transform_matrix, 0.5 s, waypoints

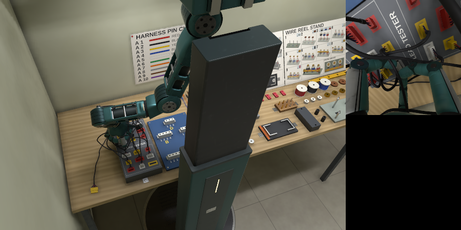R 190 275 838, -3 -4 -100, -51 86 -2, 16, tips 0 -23 139, 0 0 127, -22 13 140. Base. Camera -630 386 1924, 61 -26 -75, -38 -93 2
matrix: -0.860 -0.509 -0.025 0.190 -0.508 0.860 -0.042 0.275 0.043 -0.023 -0.999 0.838; gripper: 0.016; thumb: 0.000 -0.023 0.139; index: 0.000 0.000 0.127; middle: -0.022 0.013 0.140
base: 0.000 0.000 0.000

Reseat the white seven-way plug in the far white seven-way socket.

matrix: -0.847 -0.532 -0.020 0.190 -0.532 0.847 -0.012 0.272 0.023 0.000 -1.000 0.835; gripper: 0.001; thumb: 0.000 -0.004 0.126; middle: 0.002 -0.001 0.122
